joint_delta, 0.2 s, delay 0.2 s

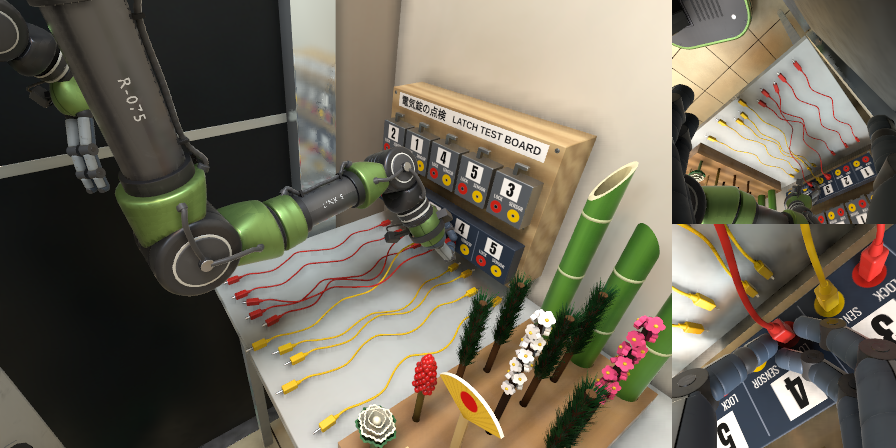R joints 55 -2 96 -31 -74 -37, 336 -669 902, 46 -60 -66, 87 15 47, 4, tips 0 -13 143, 12 16 146, -12 0 141. L joints -60 -2 140 -25 -94 -144, 309 -92 1113, 8 -21 -97, 96 -26 14, 126, tips 0 75 145, 12 -74 147, -12 -74 147. Torso joints 727. Base. Camera -282 -404 1370, 83 -4 -56, -5 -100 0

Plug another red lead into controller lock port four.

R500500499500500501516t500496502i500501500m500523507 L500501499500500500500 B500500500
